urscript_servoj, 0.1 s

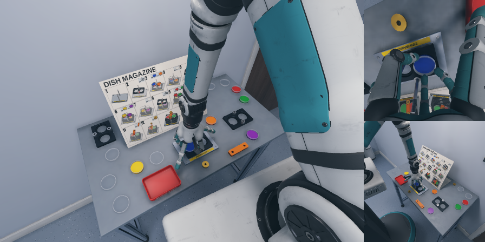R joints -3 43 127 0 10 -20, 437 21 41, 0 0 -100, 92 40 0, 48, tips 0 -32 147, 112 -36 130, 19 26 147, -18 25 147, -113 -37 129. Torso joints 805. Base. Camera 96 205 687, 57 -25 -78, -40 -92 0
servoj([-0.0546, 0.7455, 2.2239, -0.0025, 0.1677, -0.3528])
rq_move(178)
set_thumb([0.000, -0.032, 0.147])
set_index([0.112, -0.036, 0.130])
set_middle([0.019, 0.026, 0.147])
set_ring([-0.018, 0.025, 0.147])
set_little([-0.113, -0.037, 0.129])
set_torso([0.805])
set_base([0.000, 0.000, 0.0000])

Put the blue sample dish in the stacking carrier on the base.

servoj([-0.0546, 0.7577, 2.2182, -0.0021, 0.1602, -0.3529])
rq_move(202)
set_thumb([0.000, -0.026, 0.145])
set_index([0.114, -0.037, 0.128])
set_middle([0.014, 0.021, 0.145])
set_ring([-0.013, 0.021, 0.145])
set_little([-0.113, -0.036, 0.129])
